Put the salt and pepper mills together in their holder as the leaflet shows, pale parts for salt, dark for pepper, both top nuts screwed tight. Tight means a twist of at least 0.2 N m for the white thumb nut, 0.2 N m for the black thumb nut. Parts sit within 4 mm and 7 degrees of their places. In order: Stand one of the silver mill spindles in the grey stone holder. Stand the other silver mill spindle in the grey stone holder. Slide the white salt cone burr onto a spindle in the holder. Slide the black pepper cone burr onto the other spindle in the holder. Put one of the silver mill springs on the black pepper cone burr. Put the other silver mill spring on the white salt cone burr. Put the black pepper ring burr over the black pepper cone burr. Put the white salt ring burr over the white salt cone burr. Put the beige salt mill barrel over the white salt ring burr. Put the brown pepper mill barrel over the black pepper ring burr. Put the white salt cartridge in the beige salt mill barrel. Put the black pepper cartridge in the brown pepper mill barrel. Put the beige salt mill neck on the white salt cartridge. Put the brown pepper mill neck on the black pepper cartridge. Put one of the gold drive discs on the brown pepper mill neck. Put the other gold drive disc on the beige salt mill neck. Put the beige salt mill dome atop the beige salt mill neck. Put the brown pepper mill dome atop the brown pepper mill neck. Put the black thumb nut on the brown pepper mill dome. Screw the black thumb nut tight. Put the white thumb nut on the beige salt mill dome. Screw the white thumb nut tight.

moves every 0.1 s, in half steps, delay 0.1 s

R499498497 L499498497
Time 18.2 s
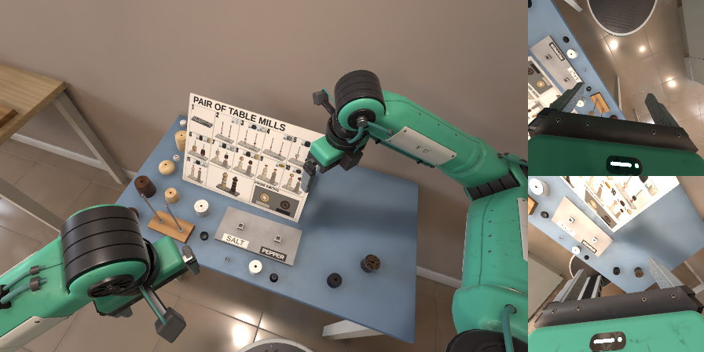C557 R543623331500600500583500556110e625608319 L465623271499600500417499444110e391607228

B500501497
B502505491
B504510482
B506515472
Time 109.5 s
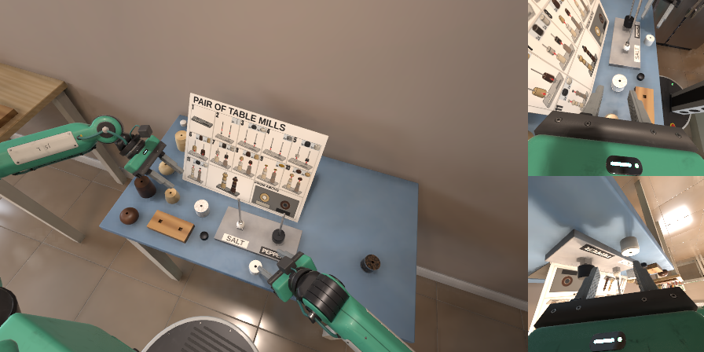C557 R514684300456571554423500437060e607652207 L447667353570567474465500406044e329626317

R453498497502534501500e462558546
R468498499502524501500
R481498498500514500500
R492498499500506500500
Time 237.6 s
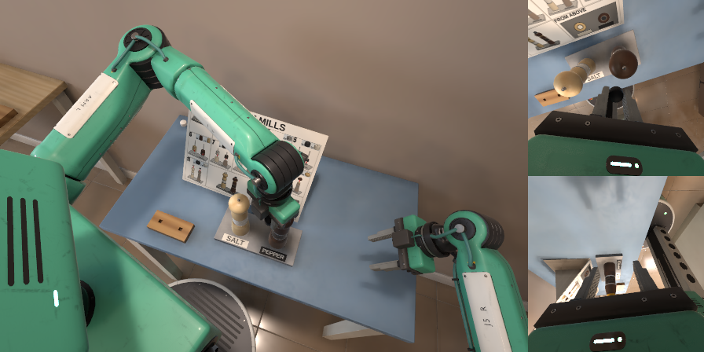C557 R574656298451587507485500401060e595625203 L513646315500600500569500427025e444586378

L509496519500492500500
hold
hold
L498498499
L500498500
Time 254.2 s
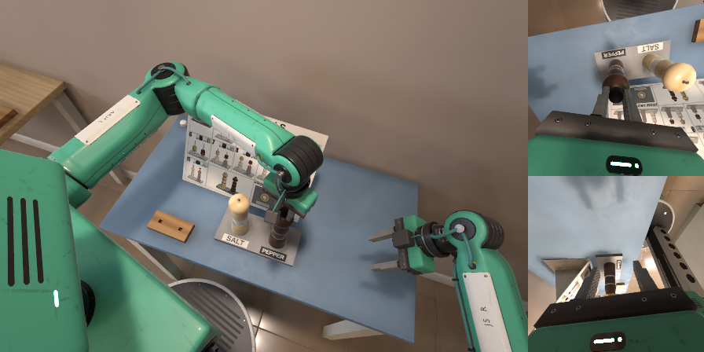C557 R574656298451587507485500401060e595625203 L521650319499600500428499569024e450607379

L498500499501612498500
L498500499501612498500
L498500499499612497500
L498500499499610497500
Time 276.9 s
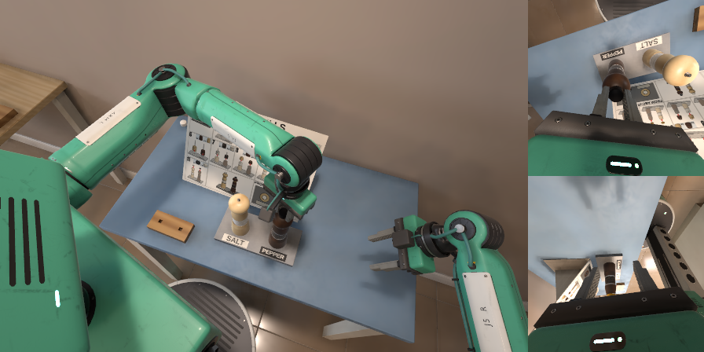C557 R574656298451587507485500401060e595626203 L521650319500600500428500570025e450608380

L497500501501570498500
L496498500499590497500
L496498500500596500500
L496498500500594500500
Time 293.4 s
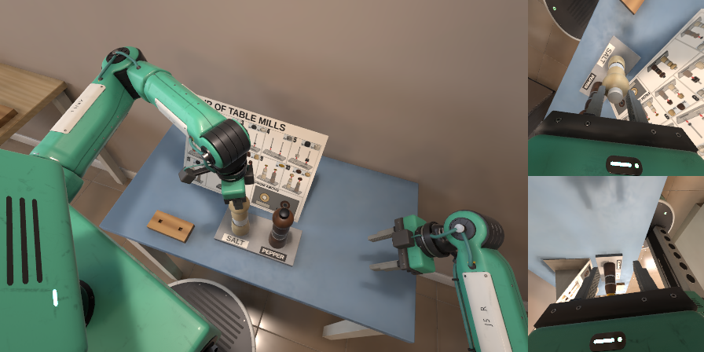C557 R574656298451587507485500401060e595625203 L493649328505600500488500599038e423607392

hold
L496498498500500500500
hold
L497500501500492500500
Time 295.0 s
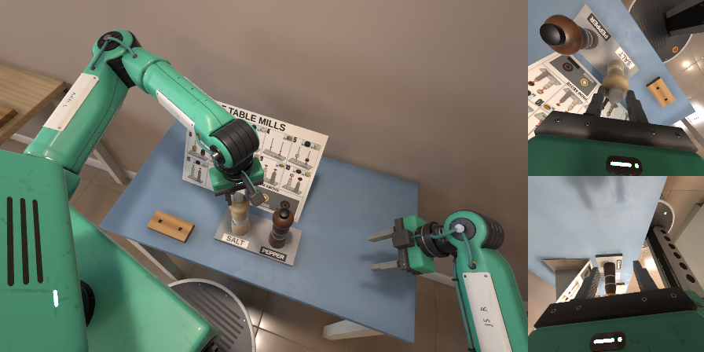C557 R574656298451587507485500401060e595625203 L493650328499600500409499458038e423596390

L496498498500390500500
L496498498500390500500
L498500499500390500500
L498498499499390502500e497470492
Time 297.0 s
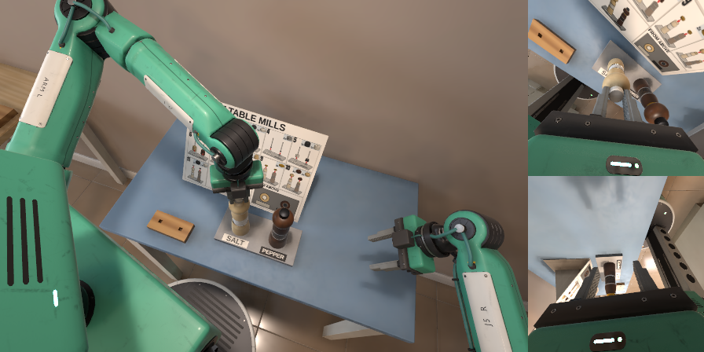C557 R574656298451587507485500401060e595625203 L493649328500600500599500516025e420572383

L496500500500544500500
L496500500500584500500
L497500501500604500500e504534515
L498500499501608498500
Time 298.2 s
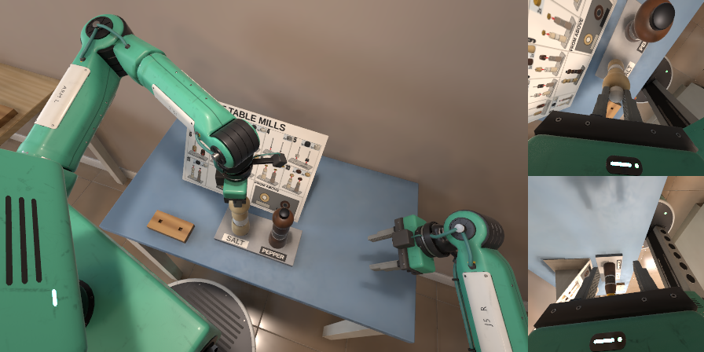C557 R574656298451587507485500401060e595625203 L493650329499600501488501401025e422588389

L496500498499608497500e502528505
L496500498498608499500
L496500498500608500500
L498500499500608500500
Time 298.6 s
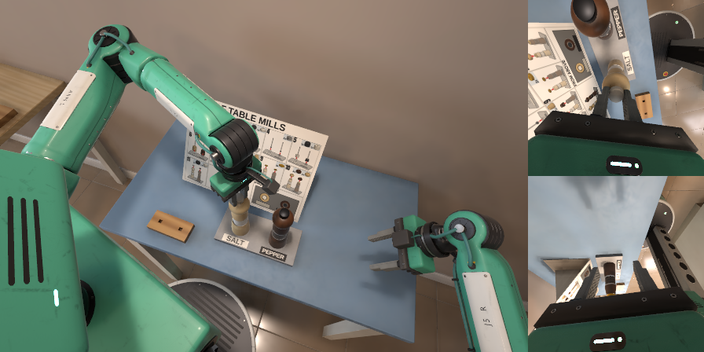C557 R574656298451587507485500401060e595625203 L493650329500600500416500446025e422595390

L498500499499610497500e503522503
L496500498499608497500
L496500498499608497500
L498500499501608498500
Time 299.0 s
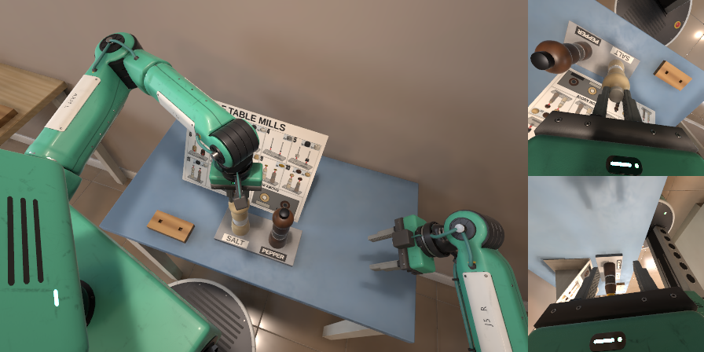C557 R574656298451587507485500401060e595625203 L493650328500600500402500521024e423600391

L497500501500608500500
L497500501501608498500
L498500499499610497500e501520503
L498500499501608498500
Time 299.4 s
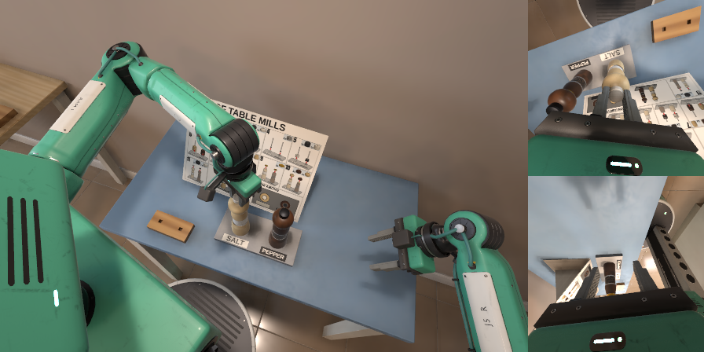C557 R574656298451587507485500401060e595625203 L493650329499600500437500578024e424604392

L498500499501608498500
L498500499499608497500
L498500499499608497500
L496500498499600497500
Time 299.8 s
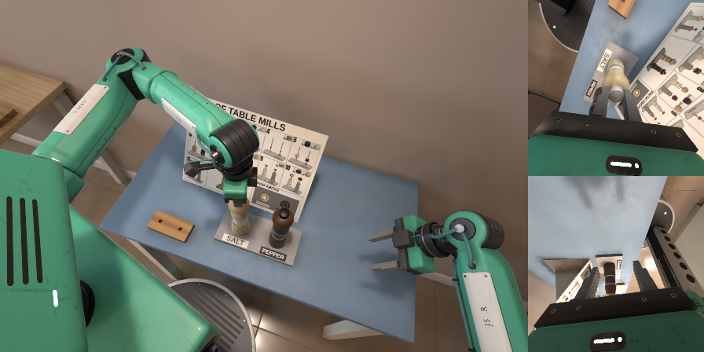C557 R574656298451587507485500401060e595625203 L493650329499600500511500599024e425608392

L496500498500566500500
L496500498500526500500
hold
hold
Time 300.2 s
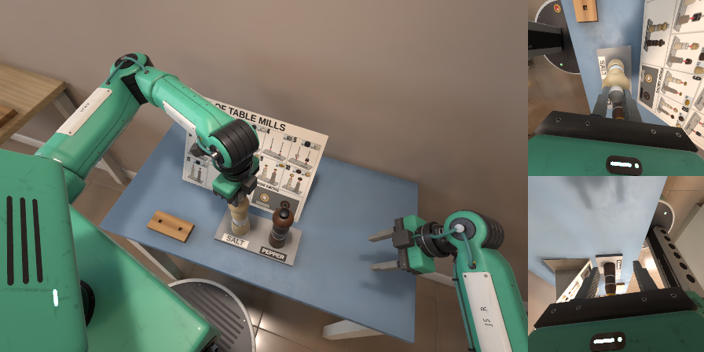C557 R574656298451587507485500401060e595625203 L493650328500600501556500583024e426610392

L496500500498500499514
hold
hold
L498498499
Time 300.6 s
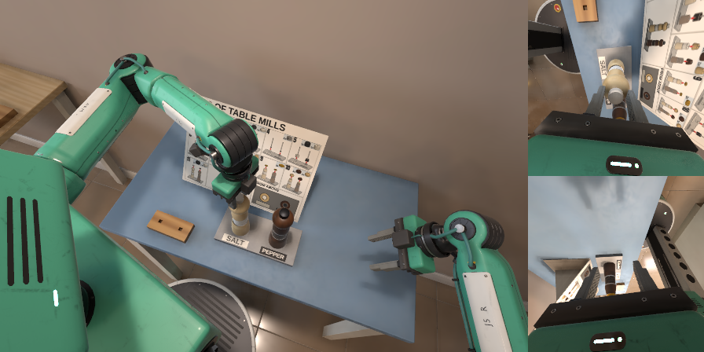C557 R574656298451587507485500401060e595625203 L493650329500600500556500583038e425611392

L498498499500476500500e501490498
L498498499499436502500
L496498498499404502500
L496498498500394500500
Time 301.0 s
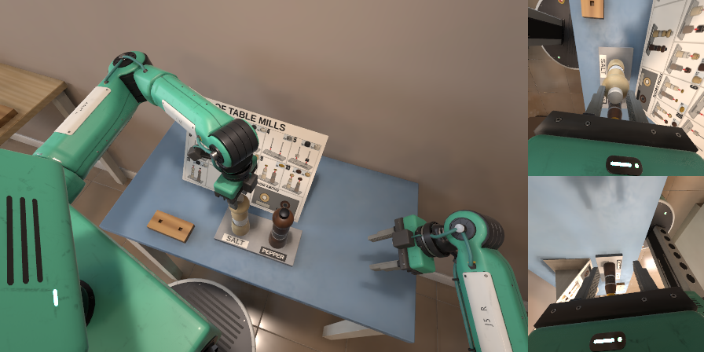C557 R574656298451587507485500401060e595625203 L493650329500600500538500593038e425609392

L498498499502392501500e496476500
L498498499500392500500
L498498499500392500500
L496500498499392502500
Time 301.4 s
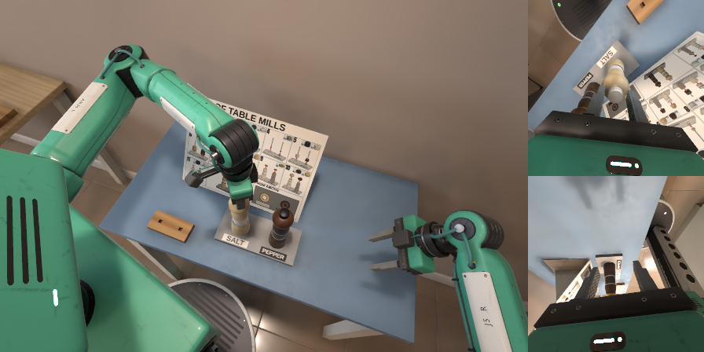C557 R574656298451587507485500401060e595625203 L493650328500600500463500593038e424605392

L496498498499392502500
L498498499500392500500e494478499
L498498499500390500500
L498498499500392500500
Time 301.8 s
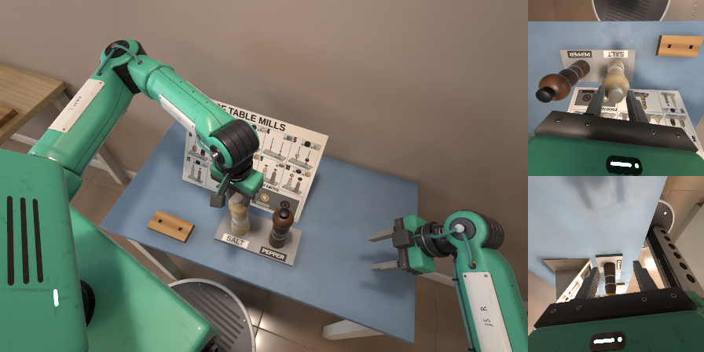C557 R574656298451587507485500401060e595625203 L493650328499600500408499540038e424601391

L496498498500392500500
L496498500500392500500e492476499
L496498498500390500500
L498498499500392500500
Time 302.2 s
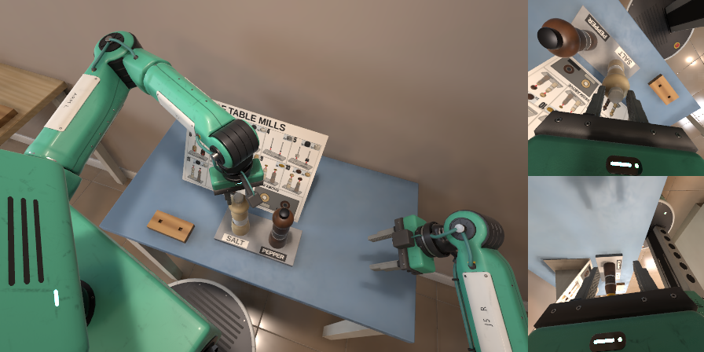C557 R574656298451587507485500401060e595625203 L493650328500600500407500464038e423596391

L498498499500392500500e495476496
L498500499499392502500
L496498498500392500500
L496498498500392500500e494472495
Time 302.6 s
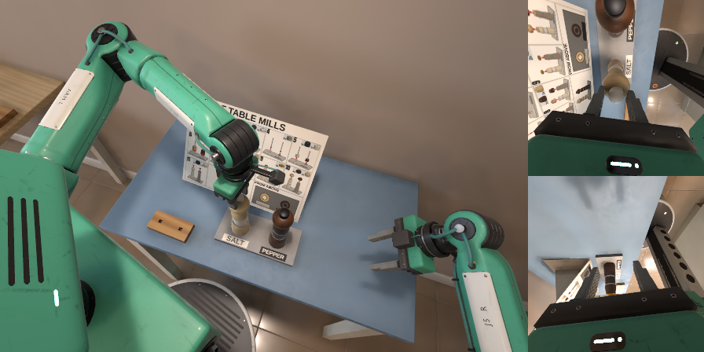C557 R574656298451587507485500401060e595625203 L493650328499600500460500409038e422591389

L496498498500392500500
L498498499499392502500
L498498499500392500500
L497498501500392500500e496468489
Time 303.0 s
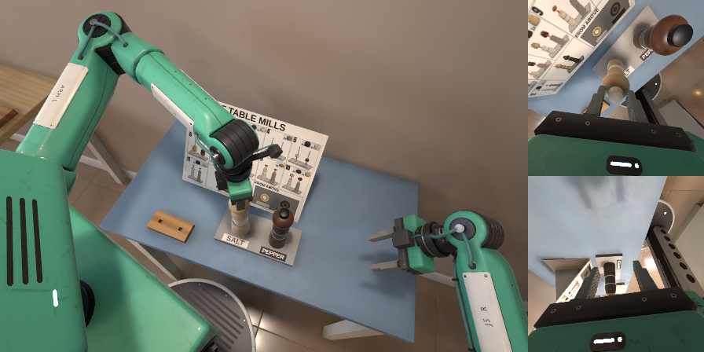C557 R574656298451587507485500401060e595625203 L493650328499600500535500406038e421585388

L496498498500392500500
L496498498499392502500
L496500498499392502500
L498498499500392500500e498466484
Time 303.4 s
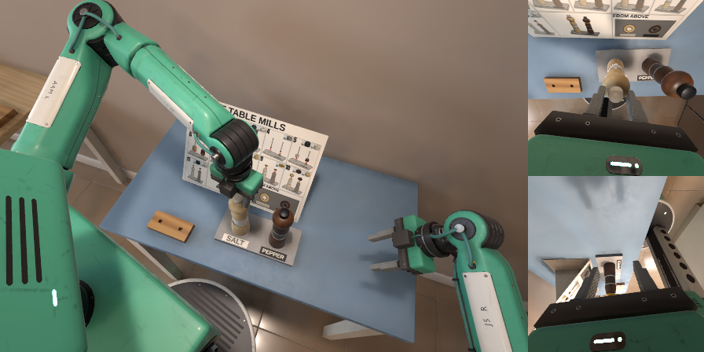C557 R574656298451587507485500401060e595625203 L493650328500600500591500459038e420578386

L498498499500416500500
L498498499500458500500
hold
L496498498500498500500
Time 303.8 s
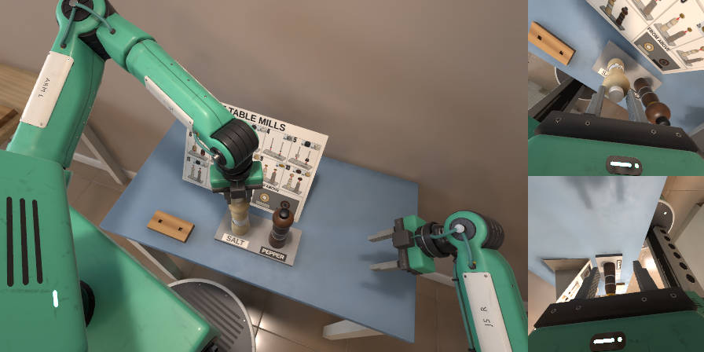C557 R574656297451587507485500401060e595625203 L493650328500600500599500515038e420573383

L496498498500500500472
hold
hold
hold
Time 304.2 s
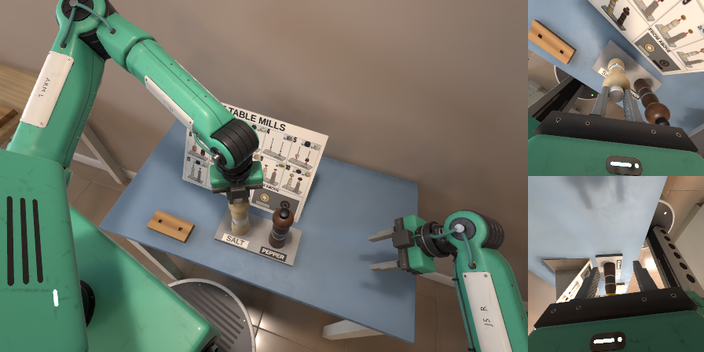C557 R574656298451587507485500401060e595625203 L493650328500600500599500515025e420573383

L497498501500524500500
L497498501500564500500
L497498501501596498500
L497498501499606497500e502534514
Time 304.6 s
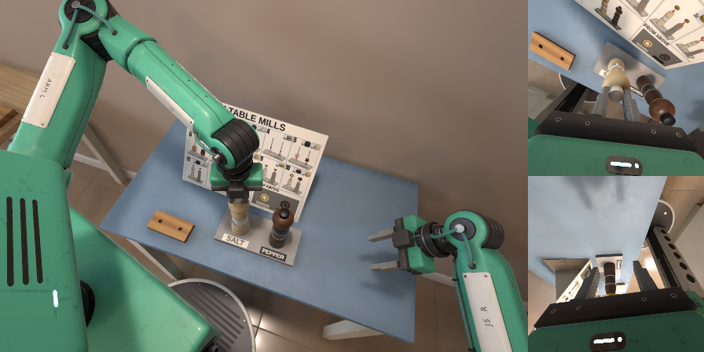C557 R574656298451587507485500401060e595625203 L493650328499600500599501486025e420577385

L498498499499608497500
L498498499500610496500
L498498499500610496500
L498498499499608497500
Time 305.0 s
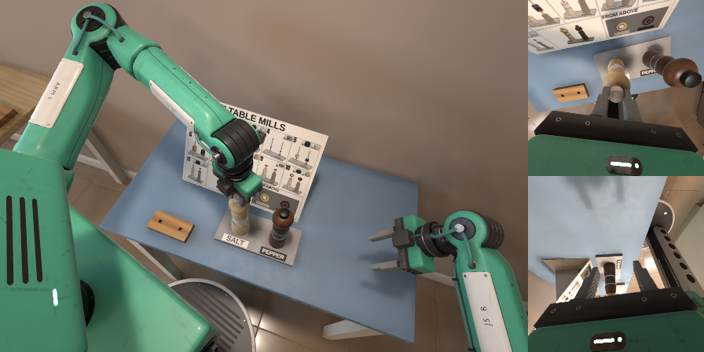C557 R574656298451587507485500401060e595625203 L493650329499600500560501420025e421584388

L498498499499608497500e503530508
L498500499499608497500
L496500498499608497500
L496500498499608497500
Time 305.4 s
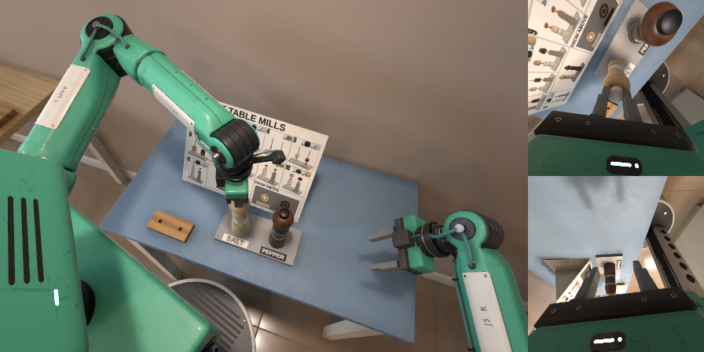C557 R574656298451587507485500401060e595625203 L493650329499600501487501401025e422590389

L498500499498608499500e504528506
L498500499498608499500
L496500498499608497500
L496500498499610497500
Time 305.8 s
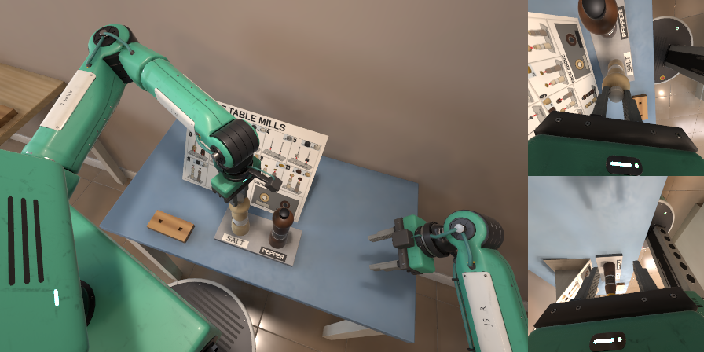C557 R574656298451587507485500401060e595625203 L493650329500600500428500431025e422594390

L498500499500610500500e507524503
L498500499500608500500
L498500499501608498500
L496500498499608497500
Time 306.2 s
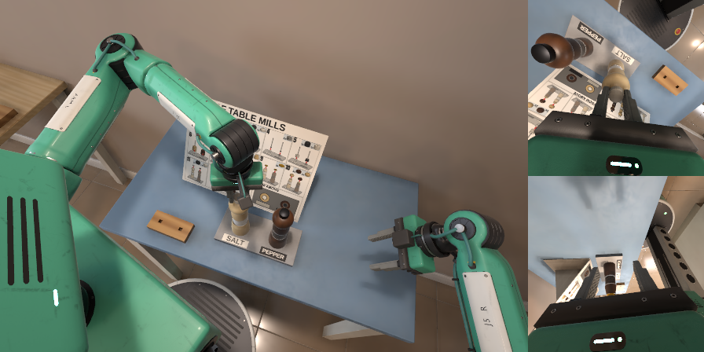C557 R574656298451587507485500401060e595625203 L493650329499600500401499512025e423600391

L496500498499610497500e501520503
L498500499501610498500
L498500499501610498500
L498500499499608497500
